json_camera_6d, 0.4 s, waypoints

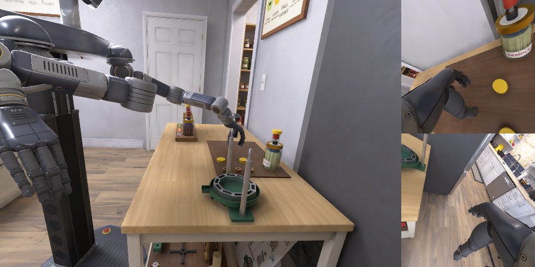R -289 86 353, -5 96 28, 87 18 -46, 96, tips 15 -12 123, 21 106 124, 4 106 125, -13 107 122, -28 104 102. L 185 57 1008, -6 96 28, -86 9 -50, 58, tips 15 -10 124, 23 -83 125, 6 -83 125, -10 -40 66, -21 -39 59. Base. Camera 406, 5 -96 -28
{"right": {"position": [-0.289, 0.086, 0.353], "rotation": [0.491, -0.222, 0.843, 0.870, 0.178, -0.460], "gripper": 0.096, "thumb": [0.015, -0.012, 0.123], "index": [0.021, 0.106, 0.124], "middle": [0.004, 0.106, 0.125], "ring": [-0.013, 0.107, 0.122], "little": [-0.028, 0.104, 0.102]}, "left": {"position": [0.185, 0.057, 1.008], "rotation": [0.503, 0.274, -0.820, -0.862, 0.093, -0.498], "gripper": 0.058, "thumb": [0.015, -0.010, 0.124], "index": [0.023, -0.083, 0.125], "middle": [0.006, -0.083, 0.125], "ring": [-0.010, -0.040, 0.066], "little": [-0.021, -0.039, 0.059]}, "base": [0.000, 0.000, 0.000]}

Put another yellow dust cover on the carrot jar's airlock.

{"right": {"position": [-0.289, 0.087, 0.352], "rotation": [0.491, -0.222, 0.843, 0.870, 0.179, -0.459], "gripper": 0.096, "thumb": [0.015, -0.012, 0.123], "index": [0.021, 0.106, 0.124], "middle": [0.004, 0.106, 0.125], "ring": [-0.013, 0.107, 0.122], "little": [-0.028, 0.104, 0.102]}, "left": {"position": [0.221, 0.111, 0.953], "rotation": [0.373, 0.280, -0.885, -0.927, 0.062, -0.371], "gripper": 0.058, "thumb": [0.015, -0.011, 0.124], "index": [0.023, -0.083, 0.126], "middle": [0.006, -0.084, 0.125], "ring": [-0.010, -0.040, 0.065], "little": [-0.021, -0.039, 0.059]}, "base": [0.000, 0.000, 0.000]}
